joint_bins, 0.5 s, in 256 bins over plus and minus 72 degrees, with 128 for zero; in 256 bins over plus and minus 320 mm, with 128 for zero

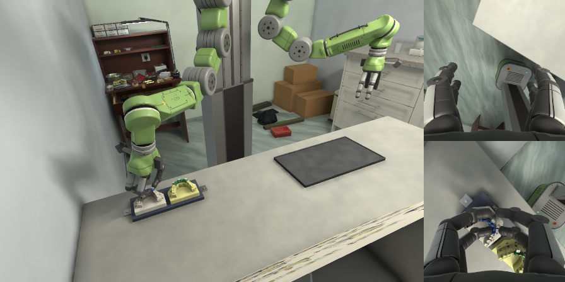R joints 59 6 37 56 126 121 -46, 276 -624 44, -17 -11 -98, -55 83 0, 5, tips 18 -11 131, 18 9 131, -18 14 131, -18 -12 131. L joints 30 -25 68 68 57 -145 131, 399 380 122, 0 0 -100, 23 -97 0, 126, tips 18 74 147, 18 -74 147, -18 -74 147, -18 74 147. Torso joints 821. Base. Camera 843 -742 504, -73 47 -50, 57 81 -7

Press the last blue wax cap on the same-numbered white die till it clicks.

128 128 128 128 128 128 128 0 128 129 128 128 126 127 128 127 127 128 129 128 128 128 128 128 128 128 128 255 128 128 128 128 128 128 128 128 128 128 128 128 128 128 128 128
